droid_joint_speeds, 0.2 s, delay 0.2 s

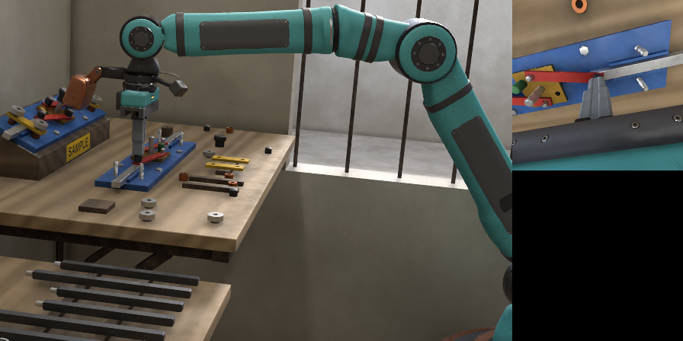R joints -19 29 67 0 84 13, 892 288 55, 0 0 -100, -11 99 0, 0. Camera 250 1839 447, 24 -94 -24, -96 -26 7

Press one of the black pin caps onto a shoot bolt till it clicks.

[0.11, -0.21, 0.19, 0.00, 0.01, -0.11, 1.00]
